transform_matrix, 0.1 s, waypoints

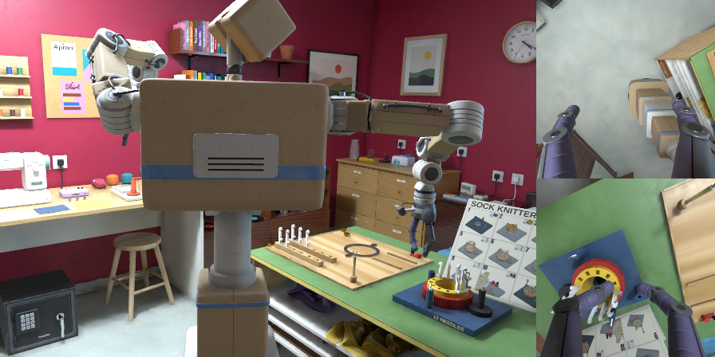R 83 -565 936, 1 -1 -100, 99 12 1, 32, tips 0 -24 146, 0 24 146. L 454 279 1205, 0 0 -100, 0 -100 0, 126, tips 0 75 146, 0 -74 147. Base. Camera -1109 48 1380, 97 -12 -19, -12 -99 2
right matrix: -0.122 0.993 0.007 0.083 0.992 0.122 -0.011 -0.565 -0.012 0.006 -1.000 0.936; gripper: 0.032; thumb: 0.000 -0.024 0.146; index: 0.000 0.024 0.146
left matrix: 1.000 0.000 -0.003 0.454 0.000 -1.000 0.003 0.279 -0.003 -0.003 -1.000 1.205; gripper: 0.126; thumb: 0.000 0.075 0.146; index: 0.000 -0.074 0.147
base: 0.000 0.000 0.000

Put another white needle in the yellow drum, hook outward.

right matrix: -0.153 0.988 0.006 0.161 0.988 0.153 0.000 -0.515 -0.001 0.006 -1.000 0.931; gripper: 0.033; thumb: 0.000 -0.025 0.145
left matrix: 1.000 0.000 -0.002 0.453 0.000 -1.000 0.001 0.279 -0.002 -0.001 -1.000 1.206
base: -0.001 0.000 0.000
